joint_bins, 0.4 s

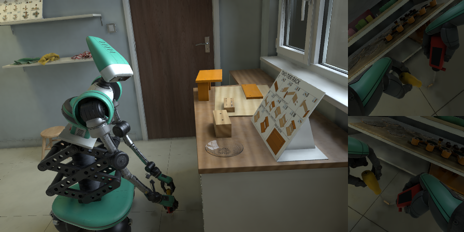R joints 38 0 -36 23 13 14 32, 463 -61 147, 5 39 -92, 100 -2 5, 32, tips -4 21 122, 20 65 124, 6 71 125, -13 77 122, -27 68 109. L joints 33 2 -32 36 0 8 17, 466 51 160, 10 -19 -98, -93 33 -16, 16, tips 15 -30 124, 24 -64 126, 5 -58 124, -10 -43 56, -22 -42 50. Torso joints 24. Base. Camera 477 -1435 1291, 5 93 -36, 99 -8 -9

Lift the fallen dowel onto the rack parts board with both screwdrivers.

119 133 133 149 128 118 123 46 128 128 128 128 128 128 128 128 128 128 128 128 128 128 128 123 131 128 140 128 122 128 3 128 128 128 128 128 128 128 128 128 128 128 128 128 128 128 128 128 128 128
